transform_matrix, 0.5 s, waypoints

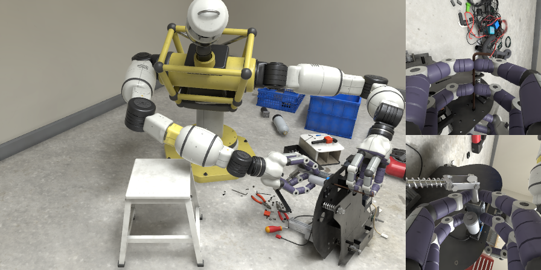R 600 533 347, -36 88 -29, -33 17 93, 12, tips 29 -15 234, 29 22 234, -29 28 234, -29 -32 234. L 743 704 386, 62 -28 -73, 56 -49 67, 0, tips 30 11 210, 29 -11 210, -29 -10 210, -29 12 211. Camera 1892 290 1221, -86 -15 -49, -18 98 2
right matrix: -0.870 -0.335 -0.363 0.600 -0.434 0.169 0.885 0.533 -0.235 0.927 -0.292 0.347; gripper: 0.012; thumb: 0.029 -0.015 0.234; index: 0.029 0.022 0.234; middle: -0.029 0.028 0.234; ring: -0.029 -0.032 0.234
left matrix: 0.547 0.560 0.622 0.743 0.824 -0.493 -0.280 0.704 0.150 0.666 -0.731 0.386; gripper: 0.000; thumb: 0.030 0.011 0.210; index: 0.029 -0.011 0.210; middle: -0.029 -0.010 0.210; ring: -0.029 0.012 0.211

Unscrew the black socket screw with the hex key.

right matrix: -0.864 -0.341 -0.370 0.601 -0.445 0.176 0.878 0.532 -0.234 0.924 -0.304 0.347; gripper: 0.000; thumb: 0.030 0.006 0.225; index: 0.030 -0.023 0.207; middle: -0.030 -0.004 0.222; ring: -0.030 0.005 0.219
left matrix: 0.554 0.811 0.187 0.739 0.818 -0.572 0.061 0.704 0.156 0.119 -0.981 0.382; thumb: 0.030 0.004 0.205; index: 0.029 0.003 0.203; middle: -0.029 0.004 0.202; ring: -0.029 -0.003 0.202
